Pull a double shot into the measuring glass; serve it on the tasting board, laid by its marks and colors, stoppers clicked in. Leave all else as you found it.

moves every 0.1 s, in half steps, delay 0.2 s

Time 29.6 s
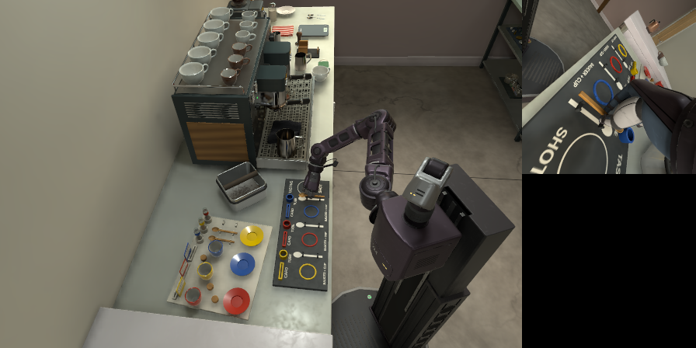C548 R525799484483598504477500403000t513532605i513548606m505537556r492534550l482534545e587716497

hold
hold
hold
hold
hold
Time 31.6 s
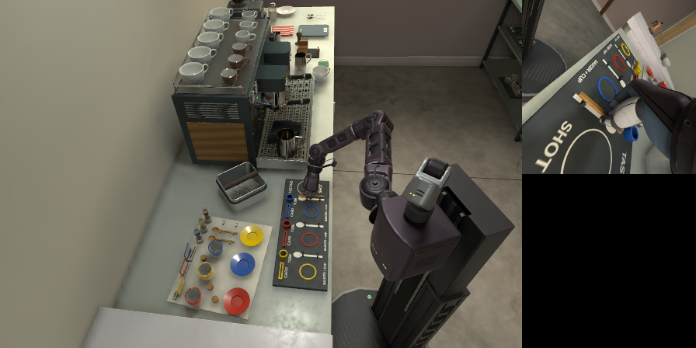C548 R524801485484599504480500402000t512532605i513548606m505537556r492534550l482534545e585718497

R498504496
R501504497
R501504497
R499502498
R499498498
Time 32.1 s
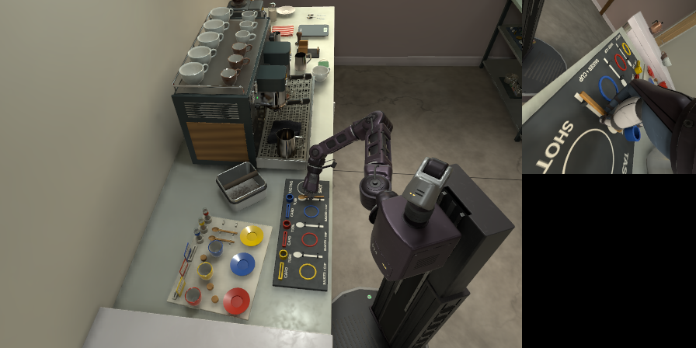C548 R524802485484599504480500402000t512532605i513548606m505537556r492534550l482534545e584718497

hold
hold
hold
hold
hold
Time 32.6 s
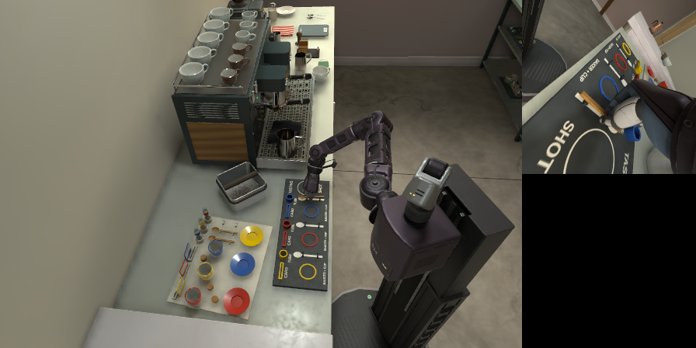C548 R524802486484599504480500402000t512532605i513548606m505537556r492534550l482534545e584718497

Rt501505498i501494498
Rt500502499i500498499
Rt500499500i500501500
Rt500497500i500503500
Rt500495500i499505500
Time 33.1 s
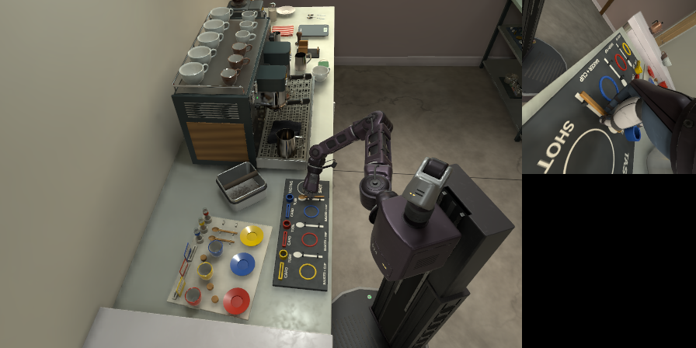C548 R524802485484599504480500402000t512531605i513548606m505537556r492534550l482534545e584718497

Rt500485499i499514499m500500502r500500502l500500501
Rt500488500i499511500m500500504r500499503l501499502
Rt501492500m500500504r500499504l500499503
Rm500499503
Rm500500502l500499502
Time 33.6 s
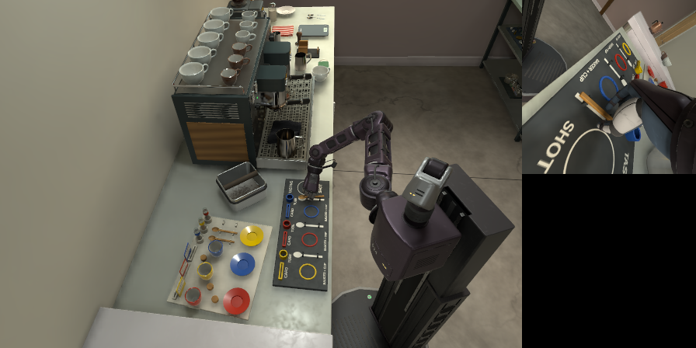C548 R524802485484599504480500402018t512518605i512561605m505537559r492534553l482533547e584718497

Rm500500502r500500501l500500501
Rl500500501
hold
hold
R498498496
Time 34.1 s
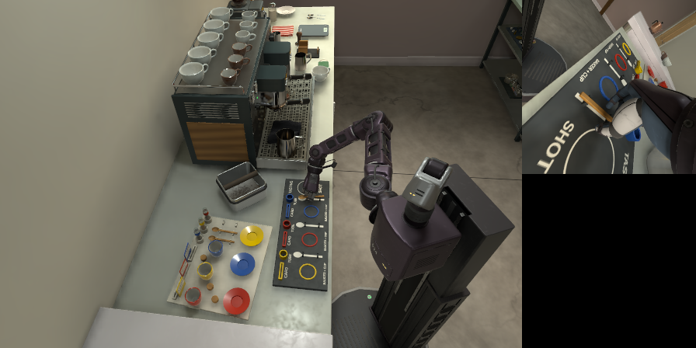C548 R524802485484599504480500402019t513517605i512562606m505536562r492533555l482533549e584718497

R495478496l501500501
R487456493
R457456480500502500500
R422474464500504500500
R398490457
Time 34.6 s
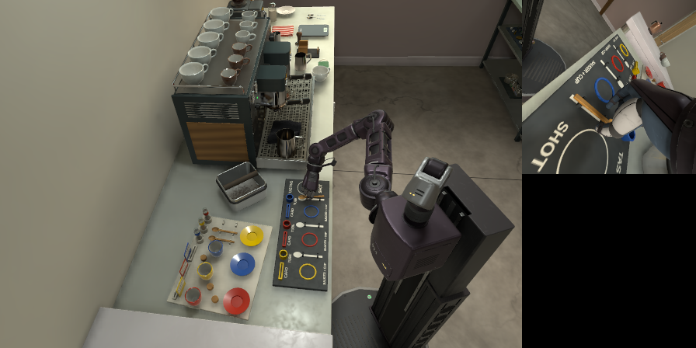C548 R523797485484599504479500402019t513517605i512562606m505536562r492533555l482533550e584715497

R394500454500504500500
R397502455
R399502454501504502500
R399502454501504502500
R397502455501504502500
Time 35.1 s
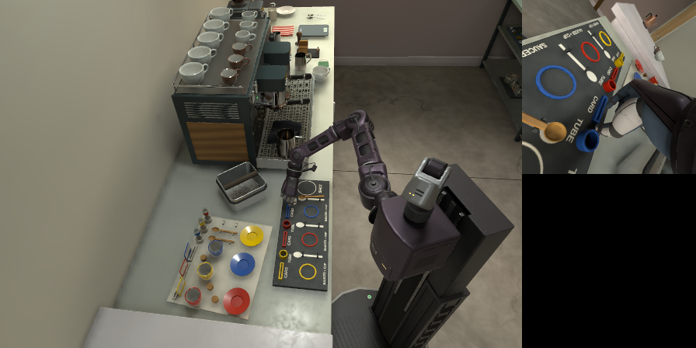C548 R497795474484599504476500403019t513517605i512562606m505536562r492533555l482533550e561719499

R398502457500504500500
R400502456500506500500
R399502454
R400502453501504502500
R399502454501504502500
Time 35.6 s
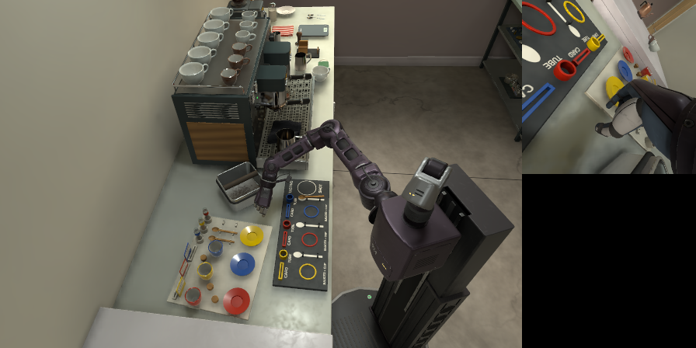C548 R469796462485599505472500404019t513517605i512562606m505536562r492533555l482533550e537726493

R400502456501504502500
R402502457501504502500e417516438
R403502459501504502500
R418500464502504504500
R440500473
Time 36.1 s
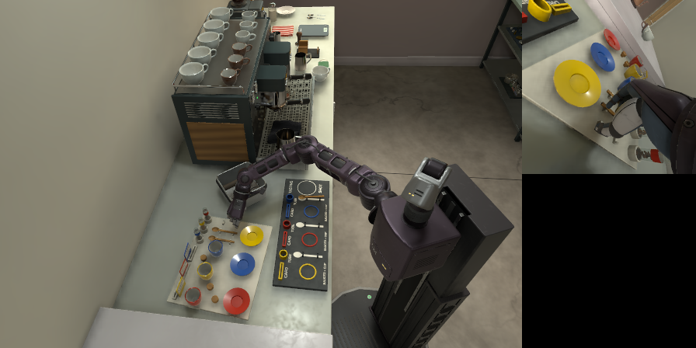C548 R443797451485599505469500405019t513517605i512562606m505536562r492533555l482533550e513731477

R467500486501502502500
R488498495
R500498500
hold
hold
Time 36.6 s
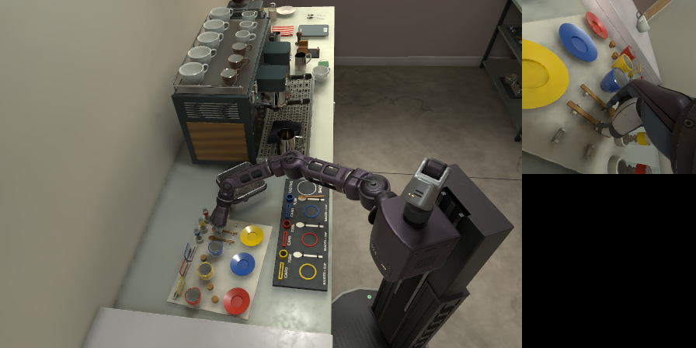C548 R431797446484599506467500405019t513517605i512562606m505536562r492533555l482533550e506734469

hold
hold
R504498498
R506498499
hold
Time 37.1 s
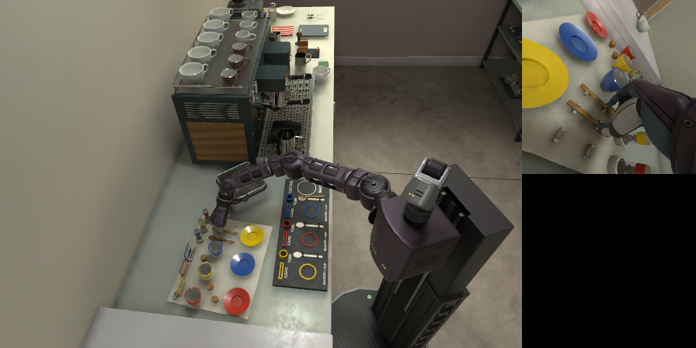C548 R431797446484599506467500405019t513517605i512562606m505536562r492533555l482533550e506734469

R504498500
hold
hold
R502510504t500506500i500494500
R501522511
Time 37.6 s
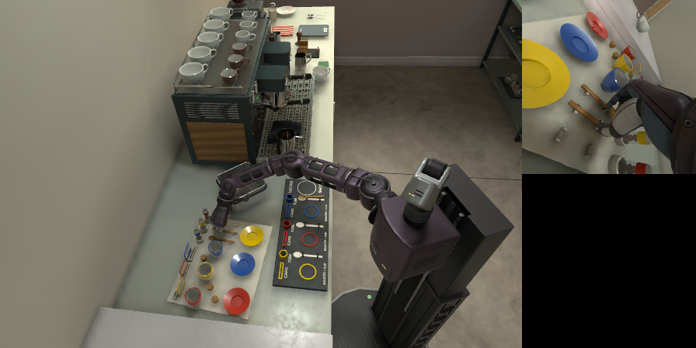C548 R432797446484599506467500405019t513517605i512562606m505536562r492533555l482533550e507734470

R502528508t500506500i500493500
R503524501t500504499i501495499
R502516499t500509498i501491498m500500498r500501498l500500498
R502510499t500501500i500499500m500500501r500501500l500500499
Rm500500501r500500501l500500501
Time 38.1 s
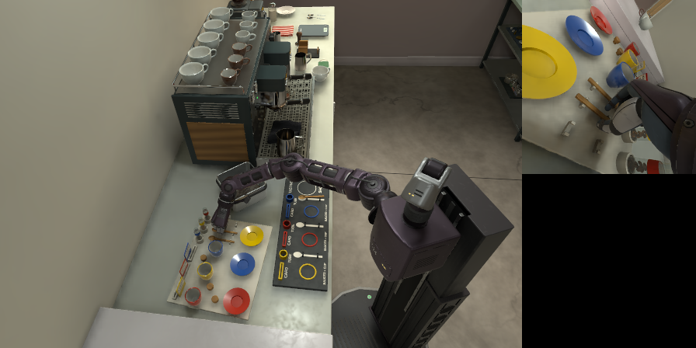C548 R432803448484599506467500405008t513524604i513554605m505536562r492533555l482533550e506738468

Rl500500501
hold
Ri500501500
Rt500506500i501494500
hold
Rt500506500
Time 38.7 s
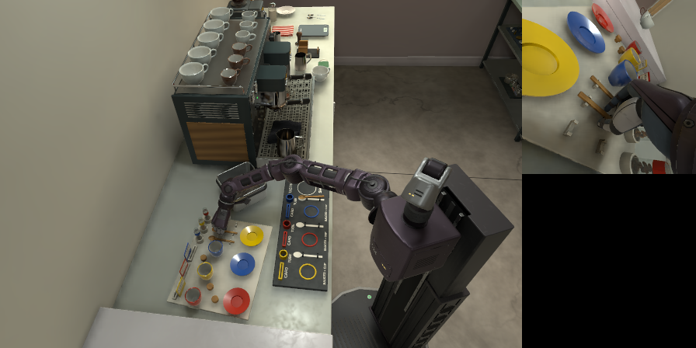C548 R432804448484599506467500405007t513526605i513553606m505536563r492534556l482533550e506738467

Rt500506500i501494500
Rt500502499i500497499
Rt501505498i501493497m500500498r500500498l500500499
Rm500500497l500500498
Rt501510498i502491497r500500497
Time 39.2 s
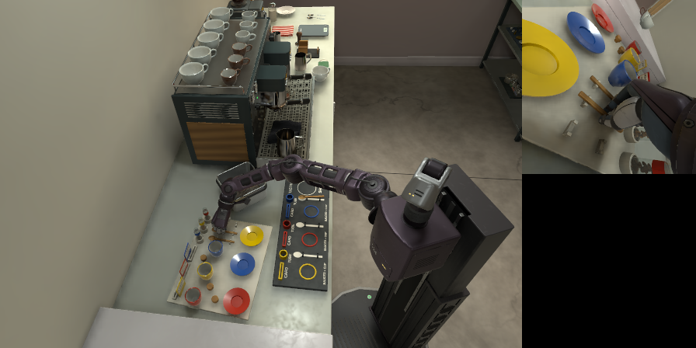C548 R432804448484599506467500405000t513530605i513547606m505537562r492534555l482533550e506738467

Ri501492498m500500497l500500498
Rm500500497r500500498l500500498
hold
R504496498
R506474499r500501499l500501499
